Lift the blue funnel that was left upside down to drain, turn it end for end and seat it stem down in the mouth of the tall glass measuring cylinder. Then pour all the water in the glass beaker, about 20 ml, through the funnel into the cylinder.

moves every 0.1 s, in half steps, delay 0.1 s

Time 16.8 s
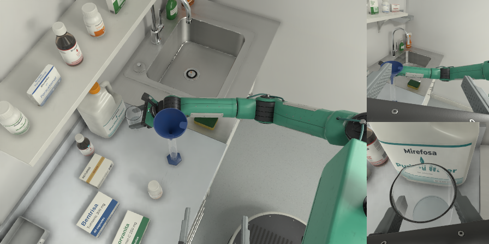C561 R440786416418556508509500600069e579764412 L513671288515517597599503485110e493746198

R554404484505474490500
R556406486510466484500
R557414487515460480500
R554420491516456480500
R548428493516454480500
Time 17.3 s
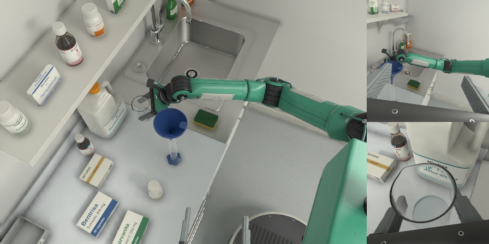C561 R453763412425566492481491598069e584750425 L514671288515517597599503485110e493746198

R540432495518454484500
R534434495518454485500
R530438494519454487500
R526442496520454489500
R523444494520454491500
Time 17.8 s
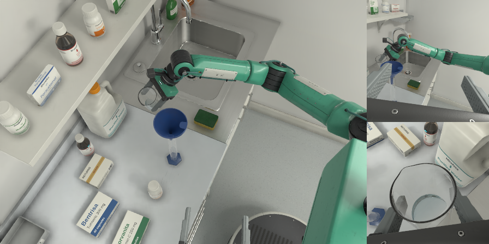C561 R462746411442578476442481579069e581735430 L514671288515517597599503485110e493746198

R521446493521454493500
R520450491523454494500
R518452490525456498500
R515452487525456500500
R516456484525456500500
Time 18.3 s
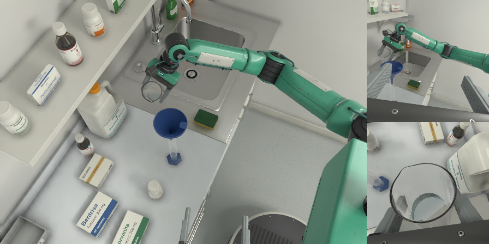C561 R467733408457586473415471543069e575723430 L514671288515517597599503485110e493745198

R516458480527458504500
R517462475530460507500
R520466472530464509500
R520468470530468509500
R517478475527478510500
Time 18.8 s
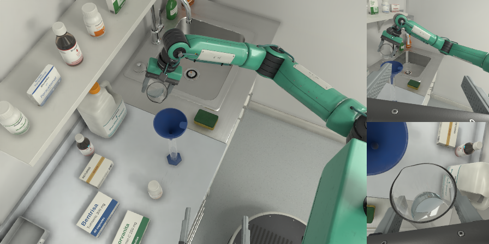C561 R471724402461590482408461501069e574716430 L514671288515517597599503485110e493745198

R513484481520488510500
R510492491
R505496496503500501500
hold
hold
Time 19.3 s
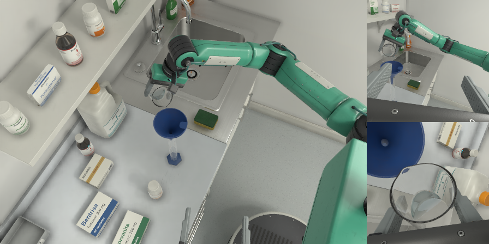C561 R473722399458590490411457489069e575715431 L514671288515517597599503485110e493746198

R504494494508500504500e497506497
R509492489516500510500
R512490485523500511500
R514488485528500514500
R513490483528500514500
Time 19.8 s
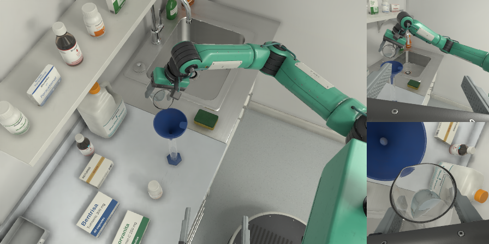C561 R474721397452588502413453483069e576715432 L514671288515517597599503485110e493745198

R513492483528500514500
R510492486525500513500
R509492489525498511500
R508492491522500510500
R508492491520500510500
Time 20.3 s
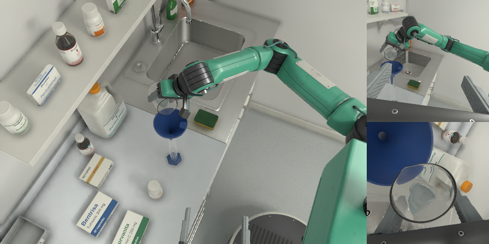C561 R476719393443579522419449471069e576713432 L514671288515517597599503485110e493746198

R508492491520500510500
R508490491523500511500
R506488492523500511500
R508488491525500511500
R508488491527500512500
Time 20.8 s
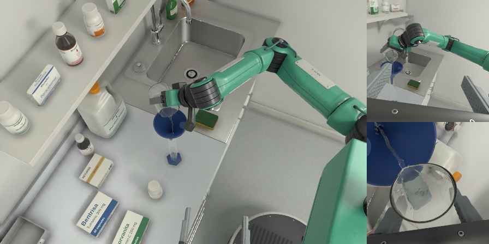C561 R477717391436567537424448461069e575711432 L514671288515517597599503485110e493746198

R507488489528500514500
R507488489525500513500
R508490491520500510500
R506492494515500508500
R505494496510500505500e497488499
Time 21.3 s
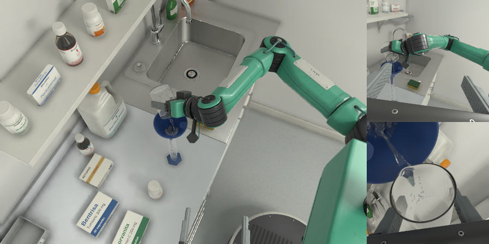C561 R478715388430550550429451449069e574709431 L514671288515517597599503485110e493746198

hold
hold
hold
hold
hold
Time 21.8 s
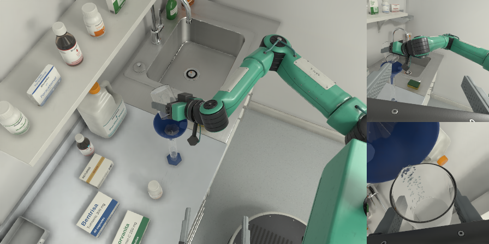C561 R478715388429547552430452448069e574707431 L514671288515517597599503485110e493746198

hold
R504498501
hold
hold
hold
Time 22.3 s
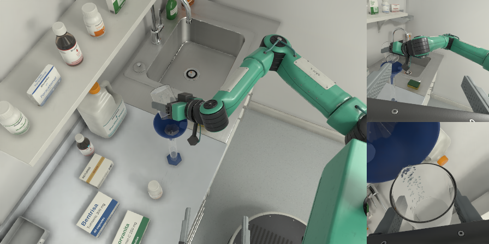C561 R478715388429548552430452448069e574707431 L514671288515517597599503485110e493746198

hold
hold
hold
hold
hold
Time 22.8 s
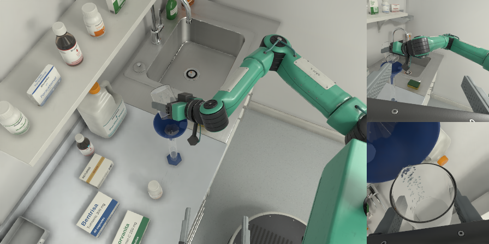C561 R478715388429548552430452448069e574707431 L514671288515517597599503485110e493746198

hold
R500504506487500494500
R498510513472498486500
R496514520458500480500
R496516520450500476500
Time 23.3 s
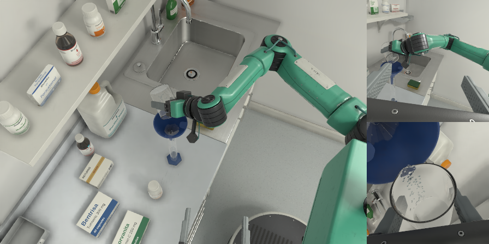C561 R478716389432559544427450454069e576709432 L514671288515517597599503485110e493746198

R494516521448500475500
R493516523446500476500
R492514526445500474500
R489518531445502474500
R485520537448506475500
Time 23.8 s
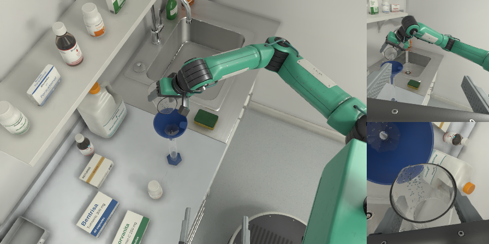C561 R475721396450586507415452479069e577713433 L514671288515517597599503485110e493746198

R482524540449510479500
R482528540455524483500
R483532537460536486500
R485536530463544491500
R487540523466550494500
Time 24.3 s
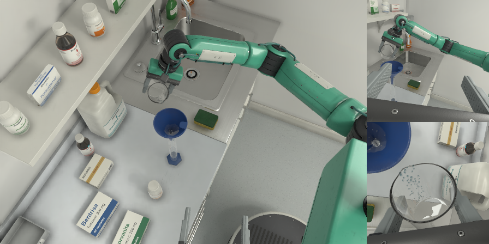C561 R470729406462589476408465517069e575719431 L514671288515517597599503485110e493745198

R487546519470552497500
R486548515471552501500
R487552511472552505500
R484552509475554506500
R481556506475554508500
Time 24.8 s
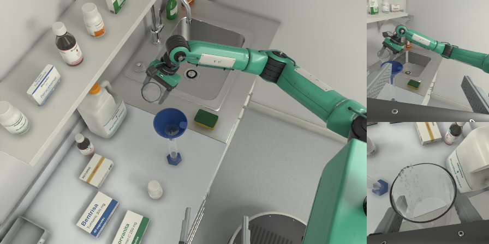C561 R465742410449582473428477565069e581731432 L514671288515517597599503485110e493745198

R476560504477552512500
R471564501478554516500
R465566503478554518500
R457572504479552520500e499568466
R449578504480550521500
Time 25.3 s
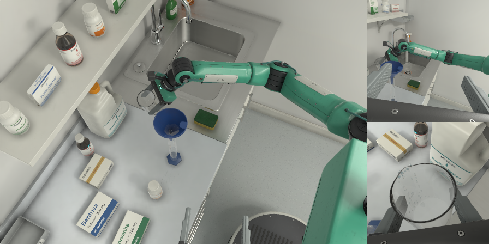C561 R456759412430570486470489595069e585746428 L514671288515517597599503485110e493745198

R444582508482546523500
R442586511486540521500
R447590513492530515500
R456592514496522508500
R470582512499512503500
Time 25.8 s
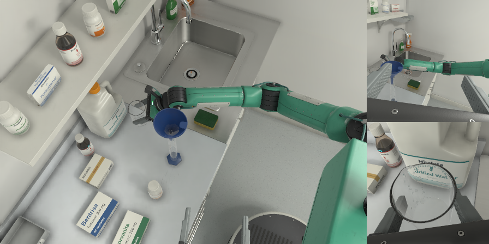C561 R441782415418556505506500600069e579761414 L514671288515517597599503485110e493745198

R484570508
R494548506
R501532502
R503514501
hold
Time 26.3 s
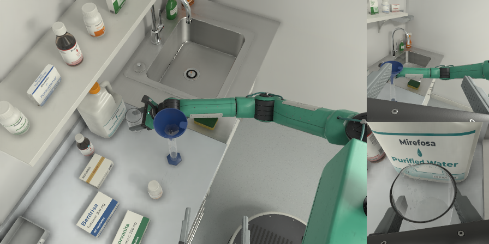C561 R437797417417556508510501600070e577763410 L514671288515517597599503485110e493745198

hold
hold
R503500501500500500514
hold
hold
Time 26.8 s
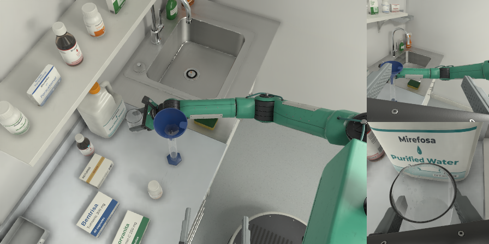C561 R438797417417556508510500600081e577763410 L514671288515517597599503485110e493746198

hold
R509492497500500500516
R520484498
R537470498
R554452497
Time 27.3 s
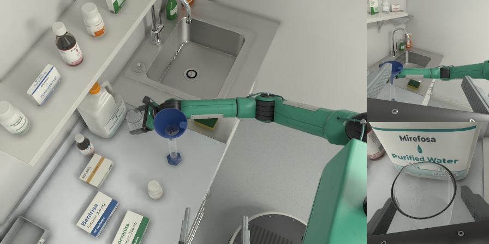C561 R440796417418556508510500600099e581764412 L514671288515517597599503485110e493746198

R564436496
R568422494
R568414494
R563412494
R551420496
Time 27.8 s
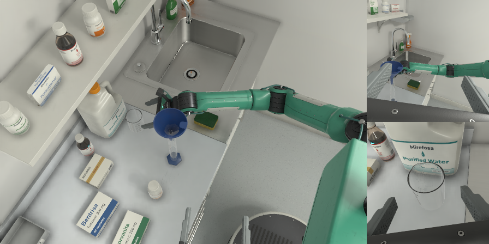C561 R457777415418556508510500600099e595763422 L514671288515517597599503485110e493746198

R537438496
R523460499
Re501490508
hold
R502498499
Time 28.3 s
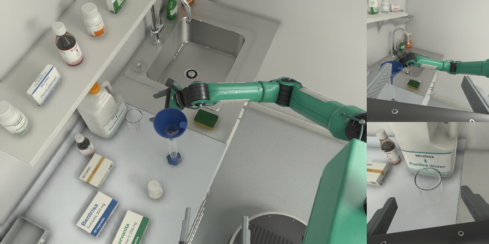C561 R463766414418556508510500600099e598760426 L514671288515517597599503485110e493746198

hold
hold
hold
hold
hold
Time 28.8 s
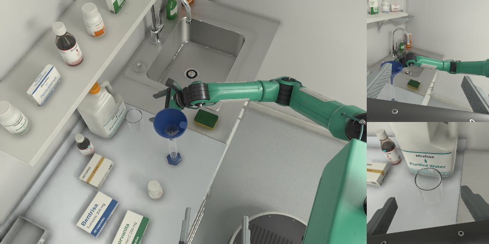C561 R463766414418556508509500600099e598760426 L514671288515517597599503485110e493746198

hold
hold
hold
hold
hold
